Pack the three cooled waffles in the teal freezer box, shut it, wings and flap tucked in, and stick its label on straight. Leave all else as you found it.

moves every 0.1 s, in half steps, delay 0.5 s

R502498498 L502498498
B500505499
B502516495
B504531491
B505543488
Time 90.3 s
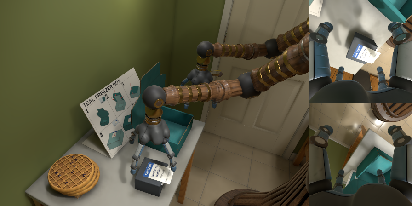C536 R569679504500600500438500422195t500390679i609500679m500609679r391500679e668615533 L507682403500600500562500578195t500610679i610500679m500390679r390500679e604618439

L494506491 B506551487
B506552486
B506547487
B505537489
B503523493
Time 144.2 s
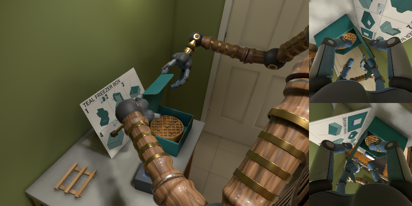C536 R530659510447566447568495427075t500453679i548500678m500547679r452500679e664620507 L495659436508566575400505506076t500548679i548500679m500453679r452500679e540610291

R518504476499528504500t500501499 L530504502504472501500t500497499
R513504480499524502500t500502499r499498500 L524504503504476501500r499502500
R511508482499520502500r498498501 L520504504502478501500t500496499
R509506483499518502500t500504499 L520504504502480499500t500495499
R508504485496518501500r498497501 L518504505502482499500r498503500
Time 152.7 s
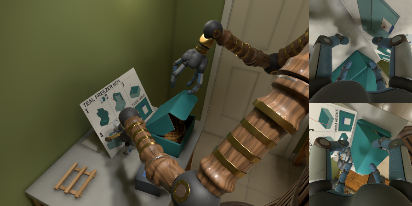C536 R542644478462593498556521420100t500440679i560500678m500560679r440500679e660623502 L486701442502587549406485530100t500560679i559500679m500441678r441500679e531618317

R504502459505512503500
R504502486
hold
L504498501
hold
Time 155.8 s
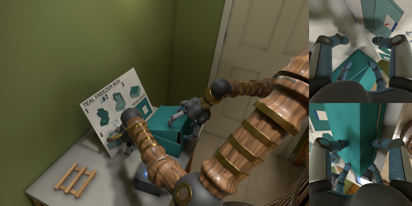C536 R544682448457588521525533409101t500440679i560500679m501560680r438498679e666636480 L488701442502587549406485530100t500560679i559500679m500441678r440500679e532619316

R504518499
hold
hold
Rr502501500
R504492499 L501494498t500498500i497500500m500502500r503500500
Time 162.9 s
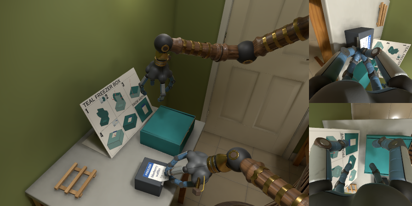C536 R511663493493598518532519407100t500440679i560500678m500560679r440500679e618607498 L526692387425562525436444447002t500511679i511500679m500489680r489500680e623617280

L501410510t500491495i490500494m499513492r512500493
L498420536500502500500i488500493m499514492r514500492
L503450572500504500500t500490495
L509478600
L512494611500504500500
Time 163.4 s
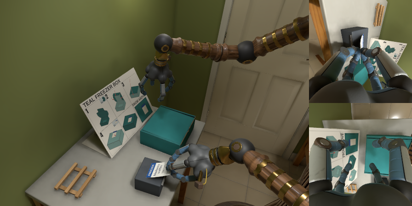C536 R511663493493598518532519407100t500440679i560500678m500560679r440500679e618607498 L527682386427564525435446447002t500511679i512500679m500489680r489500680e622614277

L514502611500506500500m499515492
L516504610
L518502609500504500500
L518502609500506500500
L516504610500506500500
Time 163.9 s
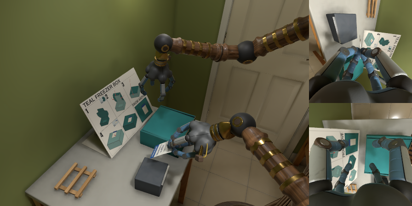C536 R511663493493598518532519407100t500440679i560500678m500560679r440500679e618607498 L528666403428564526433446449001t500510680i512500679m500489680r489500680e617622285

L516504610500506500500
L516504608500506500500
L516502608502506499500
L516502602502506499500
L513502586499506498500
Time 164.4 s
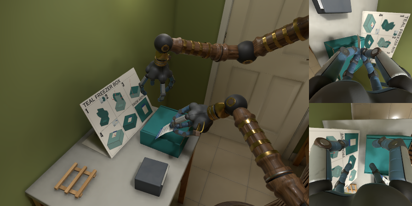C536 R511663493493598518532519407100t500440679i560500678m500560679r440500679e618607498 L532668434429564529431446452001t500510680i512500679m500490680r489500680e608637310

L510500560
L506498525
hold
hold
hold
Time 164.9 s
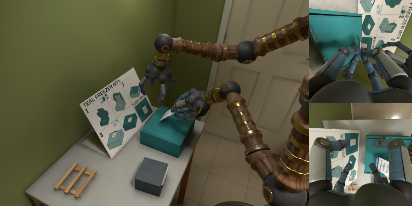C536 R511663493493598518532519407100t500440679i560500678m500560679r440500679e618607498 L536669463430564532429445455001t500510680i512500679m500490680r489500680e601644336

hold
hold
L499500498
hold
hold
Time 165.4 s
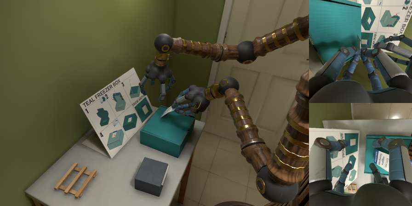C536 R512662493493598518532519407100t500440679i560500678m500560679r440500679e618607498 L537669468431565533428446456001t500510680i512500679m500490680r489500680e599644344

hold
L508526493499502498500
R504504499 L515552487498504492500
R516530489 L520556484494502487500
R528558481 L521548487491500484500
R537576476 L517540493490500480500
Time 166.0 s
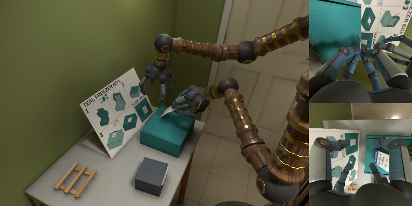C536 R511663493493598518532519407100t500440679i560500678m500560679r440500679e618607498 L536669468431565533428446456001t500510680i512500679m500490680r489500680e599644343

R537578476500502500500 L510534497489500476500
R526566482 L504526499488500474500
R514548490 L500518500489502476500
R507536496 L498508501494502485500
R505528496
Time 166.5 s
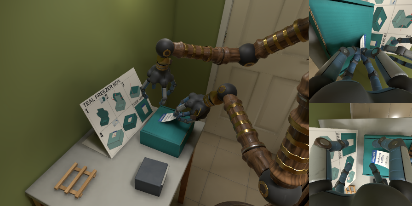C536 R514669491494598518532519407100t500440679i560500678m500560679r440500679e621611496 L540681465437571531423450460001t500510680i512500679m500490680r489500680e600644341

R503514497
hold
hold
Rm500503501 Lt500493496i491500495m499511494r510499495
Rm500503502 Lt500497498i497500498m500504498r503500498
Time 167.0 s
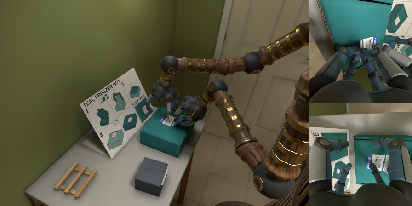C536 R520686488494598518531519407100t500440679i560500678m500560679r440500679e627618491 L541688465452584525415462464001t500510680i512500679m500490680r489500680e598645347

Rm500504502 Lt500501500i501500500m500499500r499500500
Lt500501500i501500500m500499500r499500500
Rm500505502 Lt500502500i502500500m500498500r498500500
Lt500502500m500497500r498500500
Lt500505499i505500499m499492499r495500499
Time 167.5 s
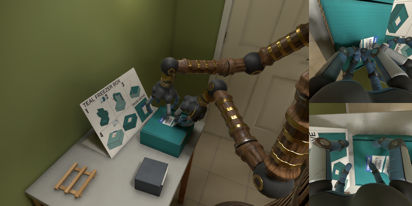C536 R520687487494598517532518407098t500440679i560500678m500558678r440500679e627618491 L541688465453585524414462464001t500510680i512500679m500490680r489500680e597645347

Rm500505502 Lt500510499i510500500m499486499r491500499
Rm499506502 Lt500511500i512500500m499483499r489500500
Lt500507500m498484499r492500500
Rm497506502 Li503500500m498488499
R502506499m496506502 Lm497492500
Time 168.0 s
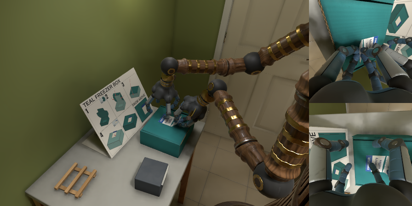C536 R520687487494598517532518407099t500440679i560500678m500558678r440500679e627618491 L541688465453585524414463464006t500513680i515500679m501488680r486500680e597645347

R502506499m495506502 L508496500i499500501m497495501
L517496495500500500500m497496502
Rm495506502 L529494491m497498502
Rm495506502 L542488485503500503500m498499502
Rm494505502 L550486479504500507500m500501501
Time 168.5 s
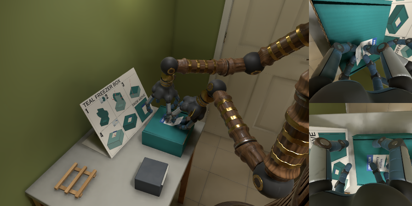C536 R520687487494598517532518407099t500440679i560500678m503559679r440500679e627618491 L540688465453585524415462464032t500524679i526500678m502472677r476500679e597645347

R500506500505502503500m492504502 L570486469505502511500m502502500
R500508500 L586492460508502512500i500500499m503503499
Rm493502501 L583514463507502510500m503504498
R504510499m494501501 L566540470504502507500m505503499
R514510492m495501501 L530560487502502506500
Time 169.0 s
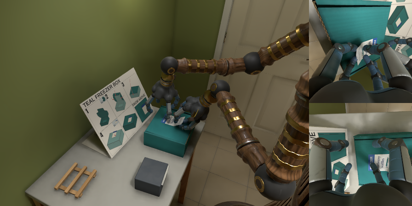C536 R520687487495599516532517407101t500440679i560500678m503561679r440500679e627618491 L543688463452584524415462463035t500525679i525500679m497470679r475500679e598644345

R527510486m497501501 L505570496i504497502
R536510481 L497564497i510490506m511490505
R495502504500500500500m500506501 L498500501500500500500i515484508m515483508
L498500501t500497499i518482510m517479510r502496500
Rm502506501 L495510504i516484507m515481508r503497499
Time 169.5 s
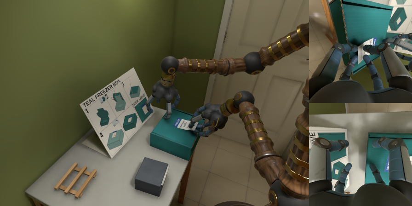C536 R521687487494598516532517407102t500440679i560500678m498562679r440500679e627618491 L562689454443577529419455461027t500525679i521503677m496478677r475500679e602643331

Rm502504501 Li514485506m512482507r501499500
Rm502503501 Li515487506m513480507
Li515486506m513480507r500501500
Li515485505m513480507
Rm503503501 Li515484505m512479507
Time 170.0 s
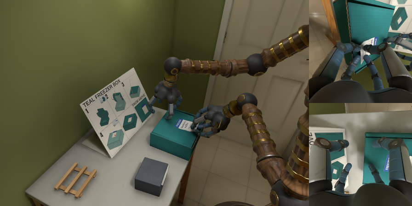C536 R523687486494598516532517407101t500440679i560500678m496560679r440500679e629620491 L564690454443577528420455461022t500525679i519508676m496483675r474501679e602643331

Li514483505m512479507
R502502501 Li514483504m512479507
Rm503503501 Li514483504m512479507
Li514483504m512478507
Li514483504
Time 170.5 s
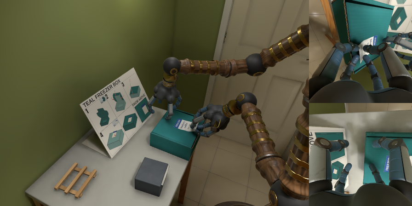C536 R522687486494598516532517407101t500440679i560500678m498560679r440500679e629620491 L563689455443577529420455461025t500524679i522505678m499480677r476500679e602643331

Rm503503501 Li514483504
L498522499i514483504m511478506
L494520502i514483504
L492516502i514483503
Rm503502501 L490516503
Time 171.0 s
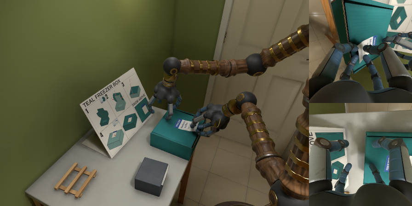C536 R522687486494598516531517407101t500440679i560500678m499560679r440500679e629620491 L563689455443577529419455461027t500524679i524502679m500477679r476500679e602643331

L492518502i511486503
Lm506483505
Li509489503m505484505
Li508489503m504485505
Li507490503
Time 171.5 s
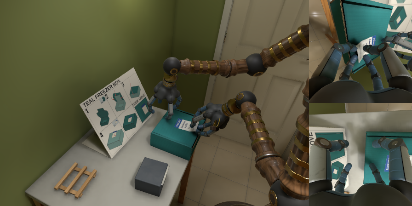C536 R522687486494598516531517407101t500440679i560500678m500560679r440500679e630620491 L562688455444577529419455462031t500524679i526498680m502474680r476500679e602643331

L496516501i507491503m503486505
L496512501i507491503m502487505
L496510501i506492503
L496508501i505493502m501489504
R502502501 Li505494502m500490504
Li504495502m499491504
Li503496501m499492503
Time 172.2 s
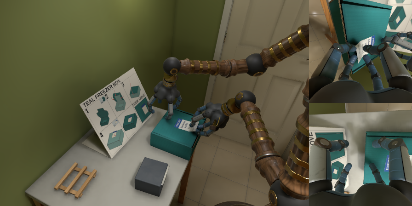C536 R522687486494598516531518407100t500440679i560500678m500560679r440500679e629620491 L562687455443577529419455462032t500524679i527496680m503472680r476500679e602643332

Li503497501m498493503
Li503498501m498494503
Rm502502501 Li502499501
Li502499501m499495502
L498506501i502500501m499495502
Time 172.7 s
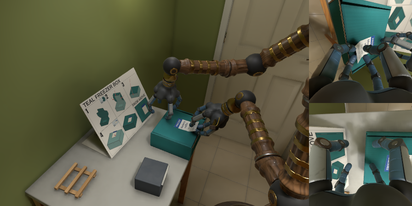C536 R522687486494598516531517407100t500440679i560500678m500560679r440500679e629620491 L562687455443577529419455461033t500524679i528495680m503471680r476500679e602643332

Lt500498500i499501500m499500501r502500500
L498502501t500499500i497503499m500504499r502500499
L498498501t500496498i492502497m500509496r507500497
L498492501499498498500t500493496i488502494m500514493r511500494
Rm502501500 L500490500499496496500t500492496i488501494m500513493r511500495
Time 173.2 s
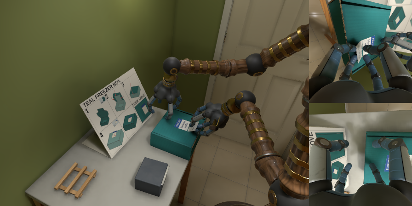C536 R522687486494598516531517407101t500440679i560500678m500560679r440500679e629620491 L562688456443577529420455461032t500524679i526497680m501472680r476500679e602643332

L499492504496494495500t500503502i503501502m500497502r496500503
L498496509495494491500t500506503i507500504m500493504r493500504
L498500513495494491500t500502501i502500501m500498501r498500501
L498504513496494493500t500495497i493500496m500507496r507500496
L498502509498496494500t500498501i500500501m500500501r500500501
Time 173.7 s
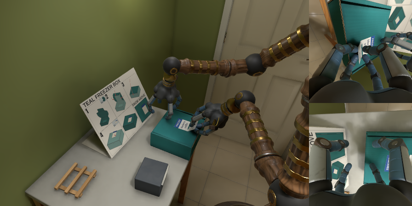C536 R522687486494599516531517407101t500440679i560500678m500560679r440500679e630620491 L561687456443577529420455461019t500520677i519499677m500481677r482500676e602643332

L501500502t500501501i501500501m500499501r499500501
Rm501500500 Lt500499499i498500499m500502499r502500499
Lt500501500i502500501m500498501r498500501
Lt500498500i498500500m500502500r502500500
Rm501500501 Lt500496499i495500498m500505498r505500498
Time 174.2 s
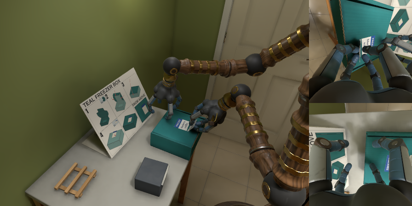C536 R522687486494598516531517407101t500440679i560500678m500561679r440500679e630620491 L560687458447582523419459458016t500519677i517500676m500483676r483500676e601644339

Lt500494498i492500496m500508496r508500496
L502502499t500503502i504500502m500496502r495500502
Rm502500501 Li507500504m500492504r492500504
L502500499m500492504r491499504
Lm500492505r497500502
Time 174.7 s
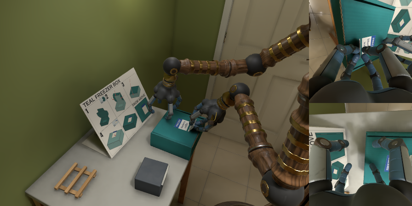C536 R522687486494598516531517407101t500440679i560500678m500560678r440500679e630620491 L560687459448583522419460458016t500519677i517500677m500483677r483500677e601644340

Li501500500m499492504
R502500501 Lt500495500i495500500m499498503r505500500
R502494501 Lm499504501r506500500
R506488500 L500500500t500495500i495500500r506500500
R511484497m500500499 Lt500495500i494500499m500507499r507500499
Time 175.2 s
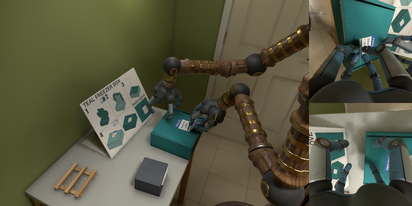C536 R522687486494598516532517407100t500440679i560500678m500560679r440500679e630620491 L561687459448582522419460458014t500519679i519500679m501485676r480500679e601644340

R521488494m499499499 L501500498t500495500i494500500m500507499r507500499
R535496492 Lt500495500i495500500m500506500r506500500
R539504492m499500500 Lt500500499i494500499m500506499r501500499
R530510495 L500502500t500496498i495500497m500504497r505500497
R518516497 Lt500493496i491500494m500509494r510500494
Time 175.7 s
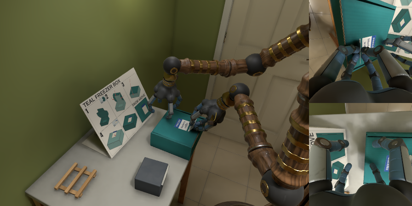C536 R523686486494598517532518407101t500440679i560500678m502560680r440500679e630620491 L560687459448583522419460458012t500515679i516500679m500484680r484500680e601644340

R506516500 Lt500491496i490499494m500510494r511499494
R502512499 Lt500493496i491500495m500509495
Li491500495r509500495
Rm499501501
hold
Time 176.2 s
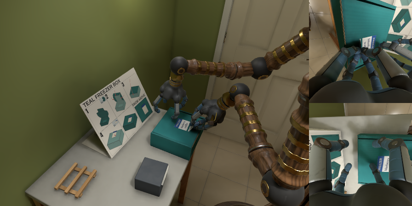C536 R530685485493598517532518407100t500440679i560500678m500560679r440500679e637624490 L561687459448582522419460458004t500513680i512501680m500489680r487501680e601644340

hold
L502496499
Rm499502502 L502492499501498502500
Rm499503502 L504490499501498504500
L504490499501500504500
hold
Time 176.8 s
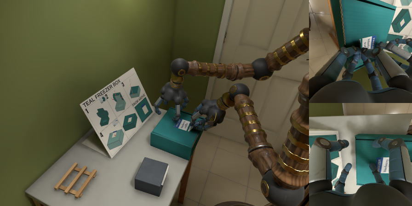C536 R531687485494599516532517407099t500440679i560500678m500559678r440500679e638625489 L560688459448583522419460458003t500511679i511500679m500489679r488500679e601644340

hold
Rm499504502
hold
L502498499501500502500
L502492499504500507500i490499495m499509495r508500496
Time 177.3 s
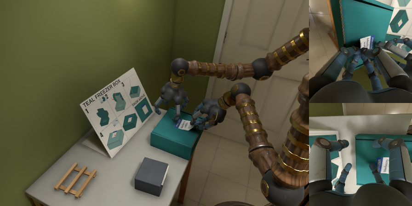C536 R531687485494599516532517407099t500440679i560500678m500559678r440500679e638625490 L561686459446581522420459457003t500511679i511500679m500489679r489500679e601644340

L502488499506500513500
Rm499505502 L500486500507500515500
L498486501506500515500t500492496i489499493m499511494r510500495
L498486501506500513500t500491495i487499492m499512493r511500494
L500486500503500510500m499513492
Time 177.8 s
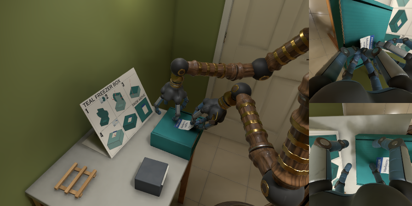C536 R531687485494599516532517407099t500440679i560500678m500559679r440500679e638624490 L561686459446581522420458457003t500511679i512500679m500489679r489500679e601644340

L502488499502500508500
L504488499504500507500m500512493
Rm498505501 L501492498t500492496i490499494m500510495r509499495
Lt500493496i491499495m500508495r508499496
Rm498506501
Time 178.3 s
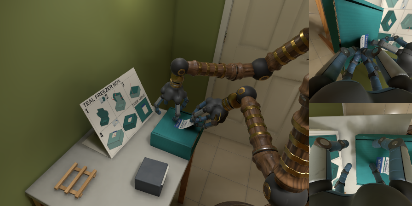C536 R531687485494599515532517407099t500440679i560500678m500559679r440500679e638624490 L560682459436572527425451454003t500511679i511500679m500489679r489500679e601644337

Li491500495
L502498499
L499490498501500504500
L499480498502500506500
Rm498506502 L499472498502500506500
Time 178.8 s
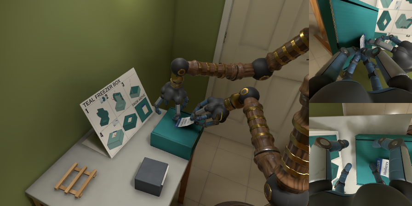C536 R531687485494599516532517407100t500440679i560500678m500559679r440500679e638624490 L560680459433569528428449453002t500511679i511499679m500489679r488500680e601644336

L502466499502500506500
L504464499502500506500
R499506498 L505466496502500506500
R494506500 L498478499
R486506502 L488492502
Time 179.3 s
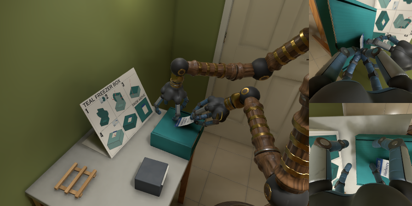C536 R531687485494599516532517407100t500440679i560500678m500560679r440500679e638624490 L559678459432567529429448453003t500511679i511499679m500488679r488499680e601644336

R478506504m497505502 L478498504
R471506507 L473500506
R465508508m494502502 L469500509
R463508509m492501501 L467498508
R469508509m492499501 L471498507
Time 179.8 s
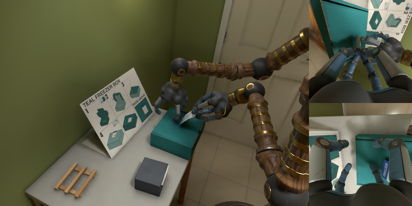C536 R531687485494599515532516407101t500440679i560500678m501560679r440500679e637624490 L560669459429564530431446452003t500511679i511499679m500488679r488499680e601644336

R475508506m491498501 L476500505
R483508505m490497501 L486500502
R489504503m490496501 L494498500
R489480503m490496501 L498498501
R485452507m493497501
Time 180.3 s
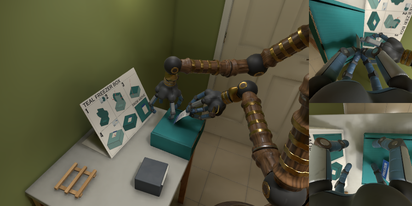C536 R524687487495599515533515407105t500440679i560500678m504564679r440500679e630620491 L552669461429564529431445452003t500511679i511499679m500488679r488499680e601644339

R476422511m502498499
R473410514504500501500m506499499 L499498498
R479414513504500501500m506500499 L479498508500504500500
R488430510504500501500 L456498519500508500500
R495458506 L449498526502508499500
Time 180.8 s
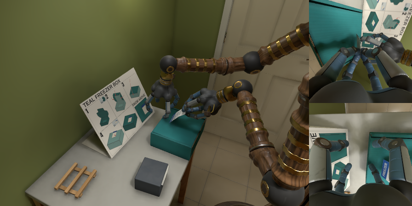C536 R519685488495599515532516407101t500440679i560500678m495561680r440500679e626617492 L548669463429564530431446452003t500511679i511499679m500488679r488499680e600644340

L454498522502508499500t499493495i489500493m499511494r509499495
Rm501500500 L474500512t499492495i488500492m499512493r510499494
R502500499 Lt499491495i487500492r511499494
L504498499501500502500t499493496i489500494m500511494r509499495
Lt499494497i491500496m500509496r507499497
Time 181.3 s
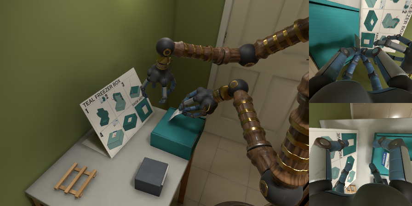C536 R513665492493598519532520407100t500440679i560500678m499559679r440500679e620610497 L543669465430564531430445454003t500511679i511499679m500488679r488499680e600644341

R502498499 L502498499t499494497
Lt499494497i491500495r507499496
Lm500510495
L517500495500502500500
L546502486500504500500
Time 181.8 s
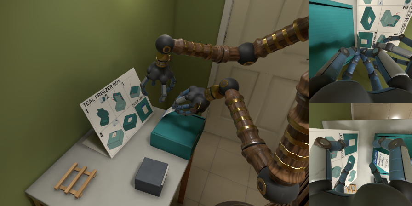C536 R513663493493598519532520407100t500440679i560500678m500559679r440500679e619609497 L537669468431564534428446456002t500510678i511499678m499488679r489499679e599644343

L561510480499504498500
L555520481
R515510493 L545532482497502497500
R537532485500502500500 L535542485495500491500
R556552477 L528544488493500485500
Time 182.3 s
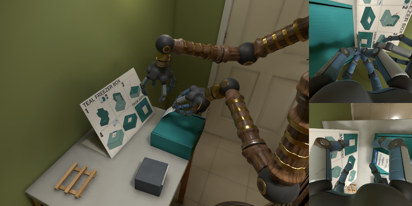C536 R513663493493598519532520407100t500440679i560500678m500559679r440500679e619609497 L538669468431564534428446457003t500511679i511499679m500488679r488499679e599644342

R567562472 L520542490491500484500
R567564472e561544482 L514536492490500482500t499493496i490500494m499510494r509499495
R559560474 L507530496489500478500t499493496
R540550482 L501524498489500478500t499492495m499511493
R522540489498502499500 L498518501489500478500t499491495i488500493m500512493r510498494
